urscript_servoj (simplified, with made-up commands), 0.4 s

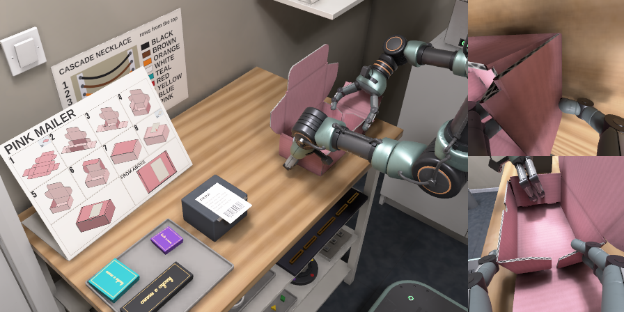R joints 9 7 71 60 -77 -6, 486 -109 64, 14 78 -62, 99 -14 5, 105, tips 0 -71 145, 12 43 146, -12 60 145. L joints 3 -7 81 20 -63 -101, 504 90 23, 34 -42 -84, 15 91 -39, 34, tips 0 25 129, 12 -29 129, -12 -24 130. Torso joints 854. Base. Camera -62 988 927, 51 -56 -65, -75 -66 -1
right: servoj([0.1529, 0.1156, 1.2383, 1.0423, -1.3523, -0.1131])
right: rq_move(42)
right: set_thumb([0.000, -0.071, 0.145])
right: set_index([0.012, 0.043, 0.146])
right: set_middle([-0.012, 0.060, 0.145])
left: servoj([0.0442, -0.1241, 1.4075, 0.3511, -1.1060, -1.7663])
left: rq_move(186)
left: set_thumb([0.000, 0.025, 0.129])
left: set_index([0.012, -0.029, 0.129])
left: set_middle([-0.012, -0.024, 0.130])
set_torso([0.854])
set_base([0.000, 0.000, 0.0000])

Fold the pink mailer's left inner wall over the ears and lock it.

right: servoj([0.1757, 0.1109, 1.1903, 1.0354, -1.3653, -0.1103])
right: rq_move(72)
right: set_thumb([0.000, -0.069, 0.146])
right: set_index([0.012, 0.044, 0.146])
right: set_middle([-0.012, 0.050, 0.146])
left: servoj([0.0557, -0.1022, 1.3726, 0.3973, -1.0794, -1.7882])
left: rq_move(226)
left: set_thumb([0.000, 0.020, 0.127])
left: set_index([0.012, -0.024, 0.130])
left: set_middle([-0.012, -0.020, 0.129])
set_base([0.000, 0.000, 0.0001])
